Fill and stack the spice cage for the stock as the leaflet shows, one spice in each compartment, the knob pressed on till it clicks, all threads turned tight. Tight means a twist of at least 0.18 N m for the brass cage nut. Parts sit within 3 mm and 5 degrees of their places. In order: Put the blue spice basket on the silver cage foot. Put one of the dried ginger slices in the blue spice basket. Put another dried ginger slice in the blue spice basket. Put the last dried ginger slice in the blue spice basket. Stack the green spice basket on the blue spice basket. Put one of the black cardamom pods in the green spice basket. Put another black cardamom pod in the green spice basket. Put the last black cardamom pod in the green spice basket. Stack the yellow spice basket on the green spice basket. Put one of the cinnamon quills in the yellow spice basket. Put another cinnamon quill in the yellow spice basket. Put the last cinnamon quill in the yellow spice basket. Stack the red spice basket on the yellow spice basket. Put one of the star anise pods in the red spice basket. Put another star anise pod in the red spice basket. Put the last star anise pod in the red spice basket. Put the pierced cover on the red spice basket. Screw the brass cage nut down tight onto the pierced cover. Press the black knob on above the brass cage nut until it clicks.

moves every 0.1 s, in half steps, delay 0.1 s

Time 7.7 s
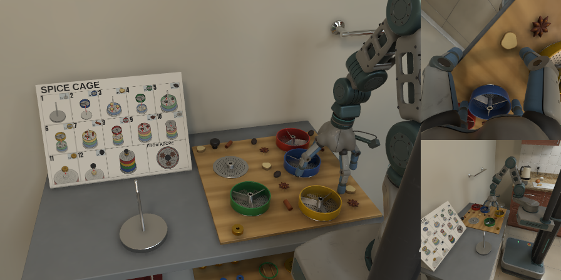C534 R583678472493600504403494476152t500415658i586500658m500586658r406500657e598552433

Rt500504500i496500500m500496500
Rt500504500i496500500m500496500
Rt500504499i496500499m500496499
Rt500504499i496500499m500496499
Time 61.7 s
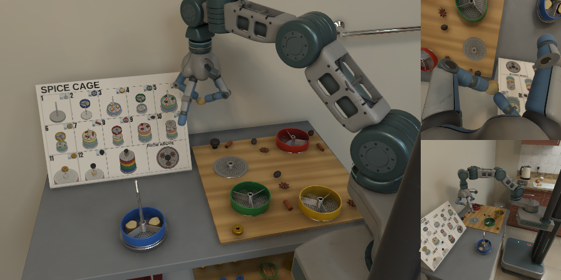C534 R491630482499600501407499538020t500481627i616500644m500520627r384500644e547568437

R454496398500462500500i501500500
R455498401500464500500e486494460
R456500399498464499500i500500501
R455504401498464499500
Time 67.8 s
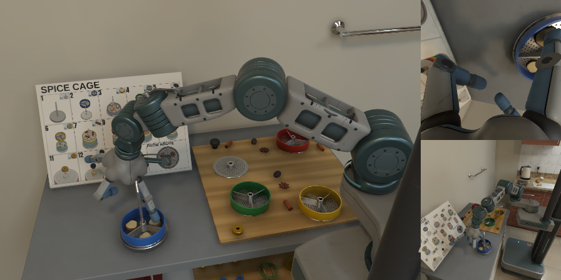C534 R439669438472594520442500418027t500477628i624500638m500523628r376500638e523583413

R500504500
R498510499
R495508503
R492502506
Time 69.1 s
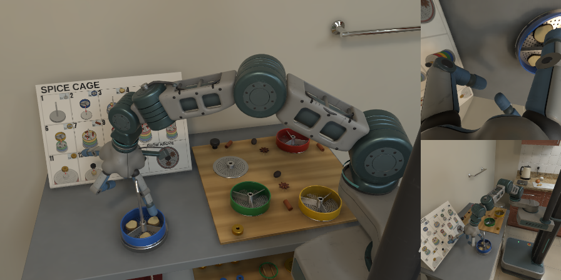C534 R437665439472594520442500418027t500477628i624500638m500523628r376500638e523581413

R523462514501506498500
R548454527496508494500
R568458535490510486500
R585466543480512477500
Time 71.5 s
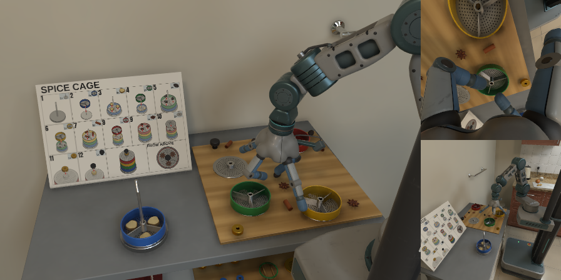C534 R536663441491600502415494448027t500477628i624500638m500523628r376500638e590551413

hold
hold
Rt500493510i496500503m500507510r504500503
Rt500474526i487500511m500528527r513500511
Rt500452530i477500516m500554531r523500516
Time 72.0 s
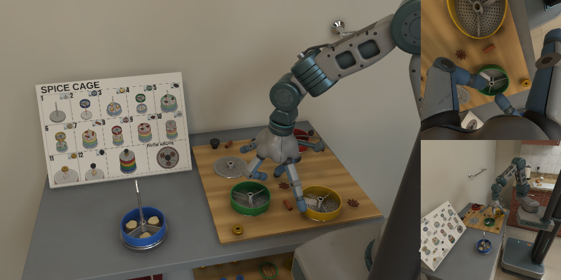C534 R536663441491600502414494449030t500475630i623500639m500524630r377500639e590551413

Rt500440517i475500515m500561518r525500515
Ri481500510r519500510
Rm500523497
Rt500494498
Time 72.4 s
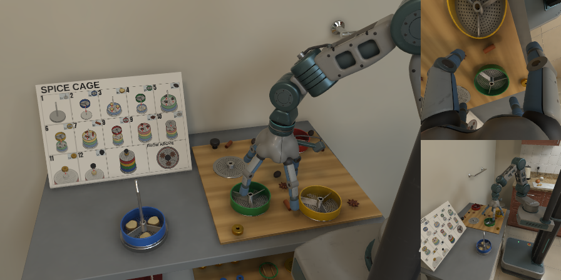C534 R536663441491600502414494449153t500412659i598500656m500585659r402500656e590551413

hold
R500504500
R499520497
R499538497e480518508
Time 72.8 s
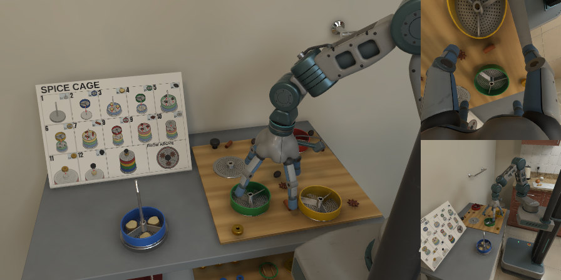C534 R536664441491600502414494449160t500406657i594500658m500593657r406500658e589552413

R498550499500498500500e475522513
R501552498e475524513
R498546499
R500536500
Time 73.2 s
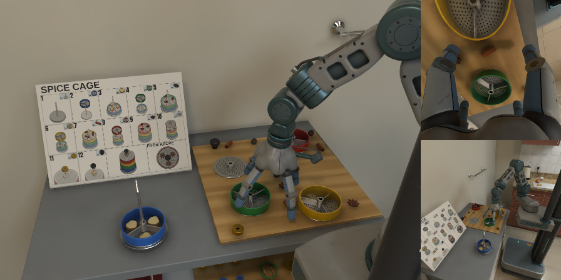C534 R536673440492600502415494448160t500406657i594500658m500593657r406500658e585556415

R500520500
hold
R500500500
hold
Rt500505500i495500500m500495500r505500500
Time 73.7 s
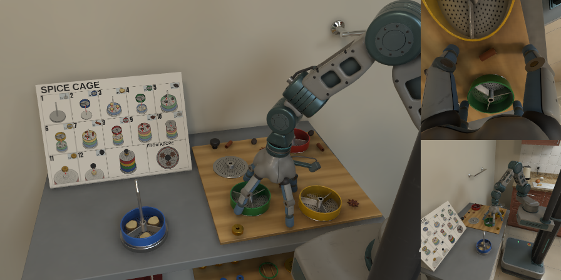C534 R536678440491600502415494448160t500406657i593500658m500593657r407500658e582558417

hold
Rt500505500m500495500
Rt500505500i496500500m500495500r504500500
Rt500505500i496500500m500495500r504500500
Rt500505500i496500500m500495500r504500500
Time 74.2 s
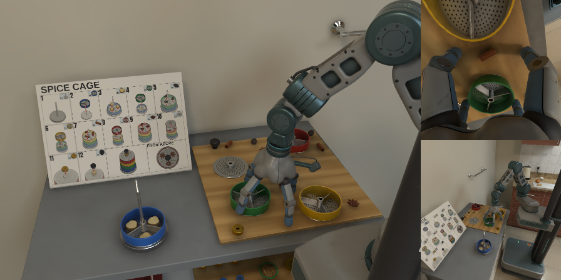C534 R536678440491600502415494448153t500414658i587500658m500586657r413500658e582558417

Rt500505500i496500500m500501500r499500500
Rt500505500i496500499
Rt500505500i496500499
Rt500505500i496500500
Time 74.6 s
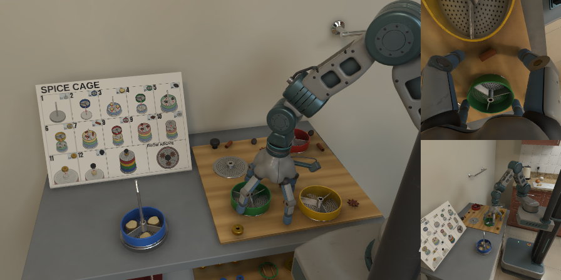C534 R536678440491600502415494448147t500420658i582500658m500587657r412500657e582558417

Rt500505500i495500500
Rt500505500i495500500
Rt500505500i495500500
Rt500505500i495500500
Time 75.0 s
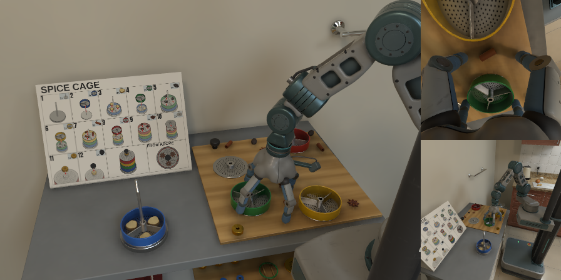C534 R536678440491600502415494448141t500427658i577500657m500587657r412500658e582558417

Rt500505500i495500500
Rt500505500i495500500
Rt500505500i495500500
Rt500505500i495500500
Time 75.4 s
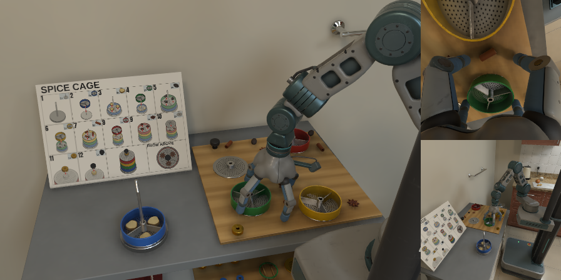C534 R536678440491600502415494448135t500433658i571500657m500587657r412500658e582558417

Rt500505500i495500500
Rt500505500i495500500
Rt500505500i495500500
Rt500505500i495500500
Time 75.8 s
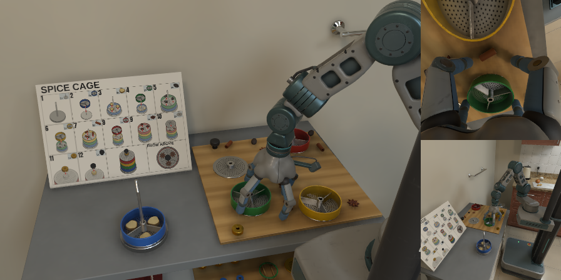C534 R536678440491600502415494448128t500440658i565500657m500587657r412500658e582558417

Rt500505500i495500500
Rt500505500i495500500
Rt500505500i495500500
Rt500505500i495500500
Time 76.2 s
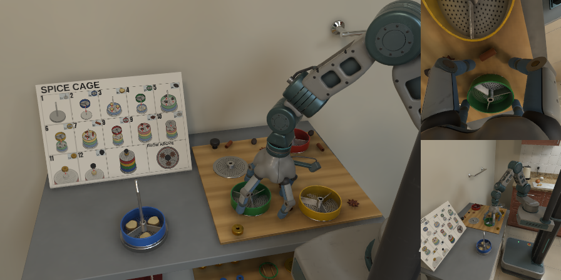C534 R536678440491600502415494448122t500446658i559500657m500587657r412500658e582558417

Rt500505500i495500500
Rt500505500i495500500
Rt500505500i495500500
Rt500505500i495500500
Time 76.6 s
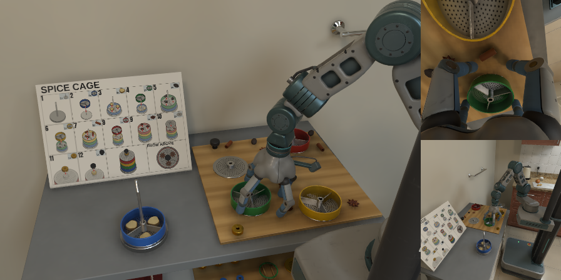C534 R536678440491600502415494448116t500452658i554500657m500587657r412500658e582558417

Rt500505500i495500500
Rt500505500i495500500
Rt500505500i495500500
Rt500505500i495500500
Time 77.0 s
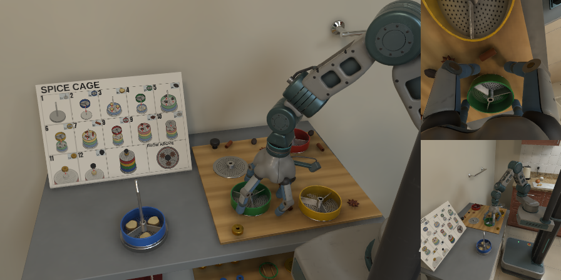C534 R536678440491600502415494448110t500458658i549500657m500587657r412500658e582558417

Rt500505500i495500500
Rt500505500i495500500
Rt500505500i495500500
Rt500505500i495500500
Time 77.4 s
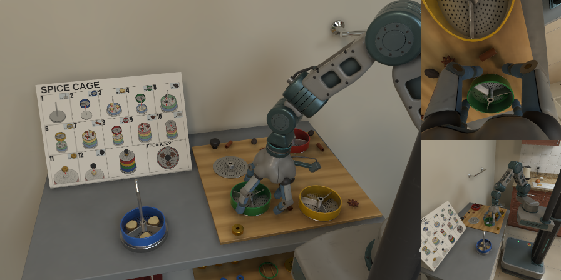C534 R536678440491600502415494448103t500464658i543500657m500587657r412500658e582558417

Rt500505500i495500500
Rt500505500i495500500
Rt500505500i495500500
Rt500505500i495500500
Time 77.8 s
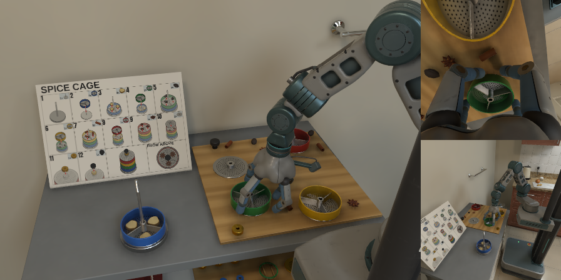C534 R536678440491600502415494448096t500472658i536500657m500587657r412500658e582558417

Rt500505500i495500500
Rt500505500i495500500
Rt500505500i495500500
Rt500501500i495500500
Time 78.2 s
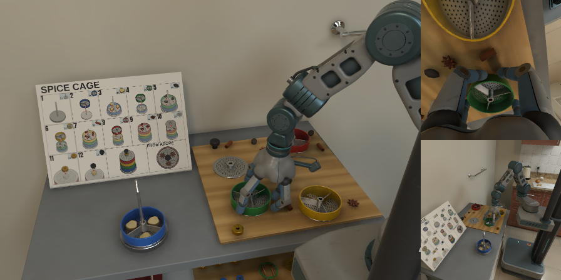C534 R536678440491600502415494448091t500477658i531500657m500587657r412500658e582558417

Rt500499500i495500500
Ri495500500
Ri495500500
Ri495500500
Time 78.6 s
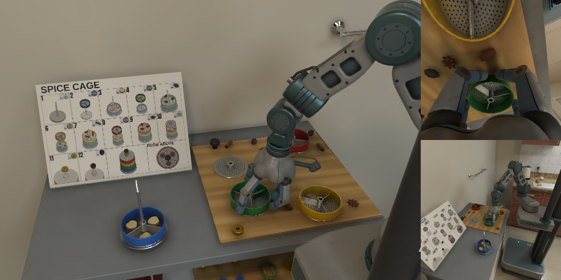C534 R536678440491600502415494448091t500477658i524500657m500587657r412500658e582558417

Ri495500500
Ri495500500
Rt500503498i497500498m500495501r504500501
Rt500508496i491500495m500487503r513500503
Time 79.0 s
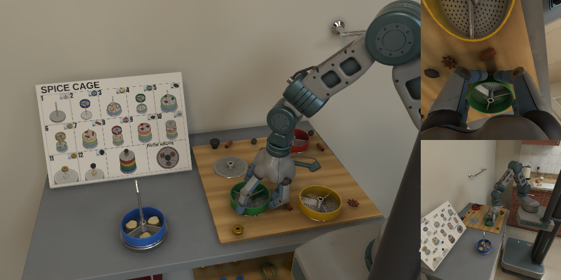C534 R536678440491600502415494448091t500477658i520500658m500587657r412500658e582558417

Rt500512494i485500491m500479504r521500504
R500496500i484500491m500478504r522500504
R500478500i485500492
R498454499500502500500t500507497i488500494r522500504
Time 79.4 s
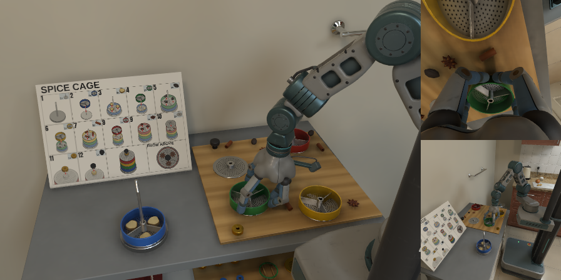C534 R536677440491600502415494448081t500484655i516500655m500584658r414500658e583557416

R489436494500508500500t500505498i490500495r521500504
R475428487500516500500
R451426477500522500500i490501496
R434428470498524499500i490501496m499479504
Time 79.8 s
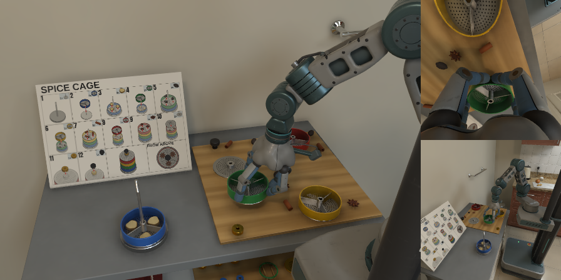C534 R532664439491600503411494455081t500484655i515500654m500584658r414500658e587552412

R423432464498524499500i490501496m499479504r520501505
R420438463500526500500i490501495m499479503r520501504
R416442461500526500500i491501495m499479503r522501504
R414446461500524500500i491501495m499479503r522501504
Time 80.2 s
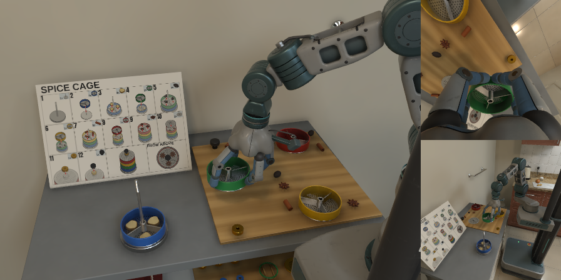C534 R518651432492600504405494471081t500484655i515500655m500584658r413500658e583551410

R412450460500524500500i491501495m498480503r520502504
R412452460500524500500i491502495m498481503r520502504
R412456460500524500500i491502496m498480503r520502504
R411458458502524501500i492502496m498480503r520502504
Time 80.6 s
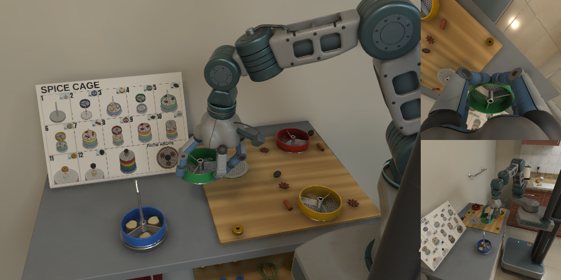C534 R497638422494600505401494491081t500484655i515500655m500584658r413500658e567553409

R409460457502526501500t500504498i492502496m498480503r520502504e422524482
R407464456499526502500i492502496m497480503r520502504
R407472456499528502500i492502496m497480503r520503504
R407478456501528503500i492502496m497480503r520503504
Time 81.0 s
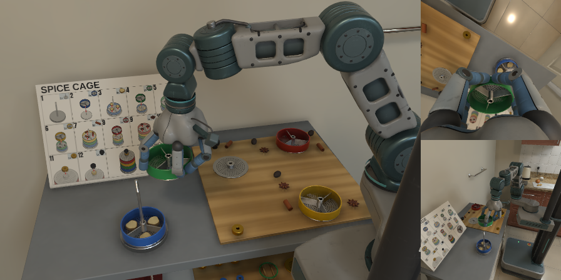C534 R480631414495600506401494509081t500484655i515500655m500584658r413500658e554557406

R418494462502526501500i492503496m497480503r520503504
R438510471502524501500i492503496m497481503r520503504
R463526484501518503500t499504499i493503496m497481503r520503504
R484532492501512503500i493503497m497481503r520503504
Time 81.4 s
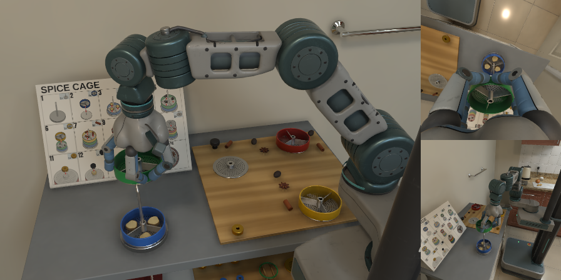C534 R463629406497600507404495528081t500484655i515500655m500584658r413500658e536562401

R496522499i493503497m496480503r520503504
Rt499504498i493503497m496481503r520503504
Rt499504498i493503497m496481503r520503504
Rt499504498i493503497m496482503r520503504
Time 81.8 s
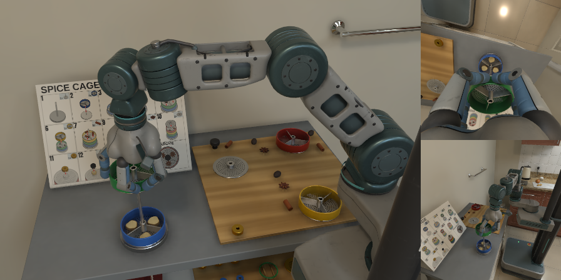C534 R460634406497600508406494534081t500484656i516500656m500584658r414500658e534564400

Rt499503498i493503497m496481503r520504504
Rt499503498i494503497m496481503r520504504
R503500499t499503498i494503497m496481503r520504504
R503502497504498501500t499503499i494503497m496481503r519504504
R503506497t499503499i494503497m496481503r519504504
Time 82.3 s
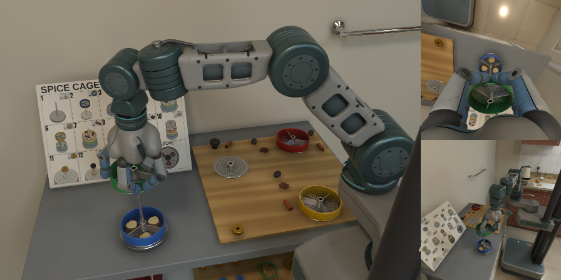C534 R461634405496600508406494533081t500484655i516500656m500584658r414500658e534564400

R501508496t499503499i494503497m496481503r519504504
R502510501t499503499i495503498m496481503r519504504
R501508503t499503499i495503498m496482503r519504504
R500506500t499503498i495503497m496481503r519504503
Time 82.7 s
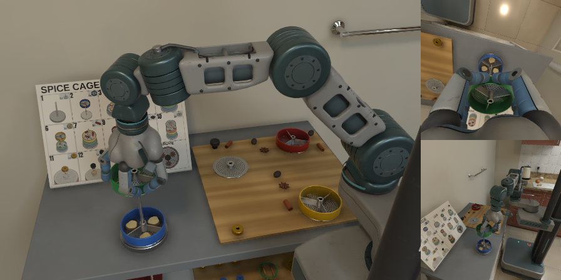C534 R461636405496599510406493532081t500483656i516500656m500584658r414500658e535564400

Rt499503498i494503497m496482503r519504504
Rt499503499i495503497m496482503r519504504
Rt499503499i495503498m496481503r518504504
Rt499503499i495503498m496481503r519504504
R500512500t499503499i495503498m496481503r519505504
R502532501t499503499i495503497m496482503r519505504
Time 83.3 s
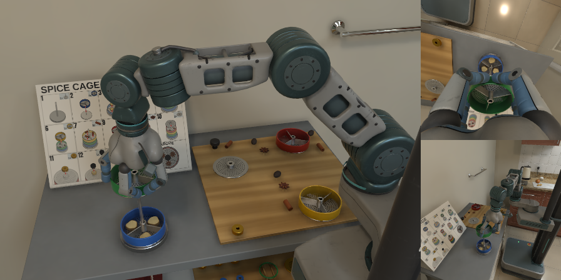C534 R461637405496599509406493533081t500483656i516500656m500584658r413500658e534565400

R502552501t499503499i495503498m496482503r519505504
R500562500t499503499i495503498m496482503r519505504
R500570500t499502499i495503498m496482503r519505504e492528504
R500572500t499503498i495503497m496482503r519505504e491532503
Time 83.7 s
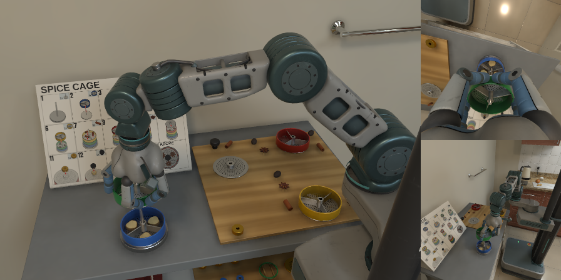C534 R461647405496599510406493532081t500484656i516500656m500584658r414500658e534568401

R500570500t499503498i495503497m496481503r519505504e489530503
R501568498t499503499i495503498m496482503r519505504e491526501
R501560498t499502499i495503498m496482503r519505504e489526501
R500546500t499502499i495503498m496481503r519505504
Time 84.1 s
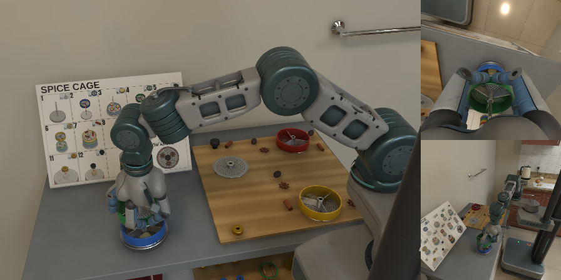C534 R461662405496599510406493533081t500484656i516500656m500584658r413500658e531574401

R500528500t499503499i495503498m496482503r519505504
Rt499503499i495503498m496481503r518505504
Rt499503499i495503498m496482503r519505504
Rt499502499i495503498m496482503r519505504
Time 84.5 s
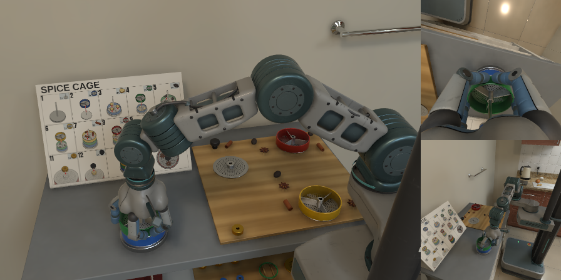C534 R461669405496599509406493533081t500484656i516500656m500584658r413500658e530577401

Rt499502498i495503497m496481503r519505504
Rt499499500i501503500m496483503r513504504
Rt499485505i517503506m497490503r502504501
R501500498t500454509i560501507m499500502r482502494
Rt500441505i597500487m500504501r477500490
Rt500451498i585500478m500506499r473500486
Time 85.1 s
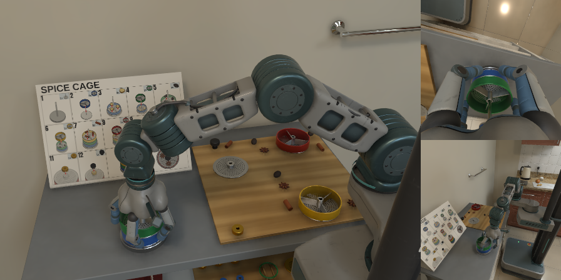C534 R461669405496599509406493532125t500441665i570500664m500585659r399500654e530577401

Rt500471494m500509498
Rt500482494i520500486r487500491
Ri509500492r492500493
Rm500501500
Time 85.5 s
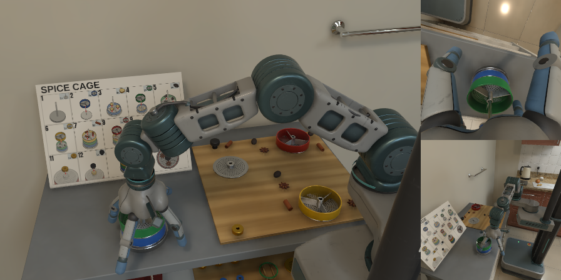C534 R461669405496599510406493532160t500408658i621500641m500594657r379500641e530577401

R500488500t500498500
R500468500
R509456499500496500500r499500499
R525456496500490500500
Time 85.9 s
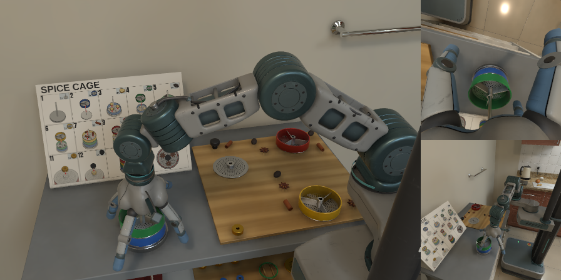C534 R461665405495599510406493532160t500406658i624500638m500593658r377500639e531576401

R549462493497484497500t500512500m500488500
R575466491493480496500
R593474493491478495500t500510499m500489499
R602480498490476492500t500510499m500490499
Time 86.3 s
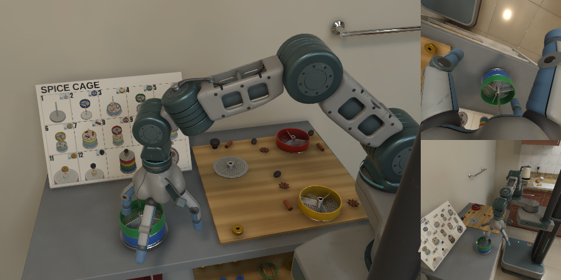C534 R476657403496600505402495518144t500418658i624500638m500582658r376500638e546566403

R604486505490476492500t500511500m500489500
R604490511494478494500t500512500m500488500
R604494518496478494500t500512500m500488500
R601496525497476497500t500512500m500488500
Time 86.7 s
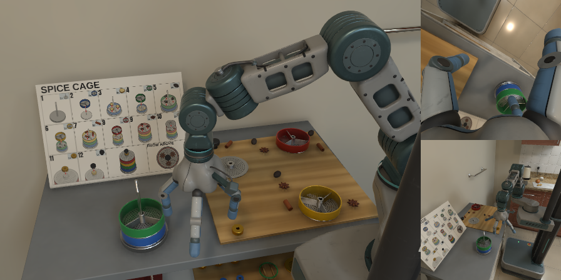C534 R498654405499600501400499501116t500433657i624500638m500568658r376500638e563557405

R598500535499476497500t500512500m500488500
R597502545501476498500t500512500m500488500e577482503
R590504553501476498500t500512500m500488500
R585506560499478497500t500512500m500488500
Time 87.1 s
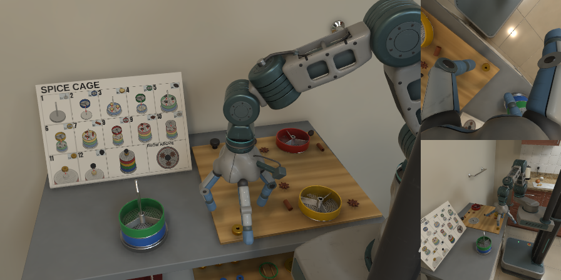C534 R516655413499600500401499485090t500447658i624500638m500556658r376500638e577553405

R578508568499478497500t500512500m500488500
R570510574501476498500t500512500m500488500
R564512578501476498500t500512500m500487500
R556512584500478500500m500487500
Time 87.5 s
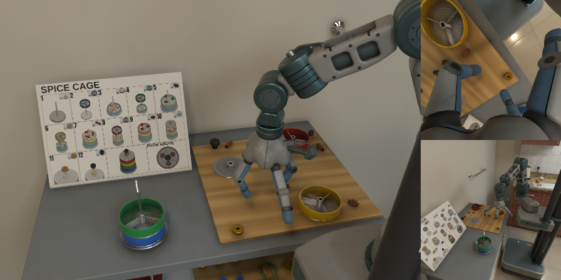C534 R534657430500600500406500465056t500464658i624500638m500539658r376500638e590551409

R550516590498478499500t500505500m500494500
R542518594495478496500t500504500m500494500
R533520596494478494500t500506498i500500501m500492497r501500501
R527524597492478493500t500501500m500498500r500500499
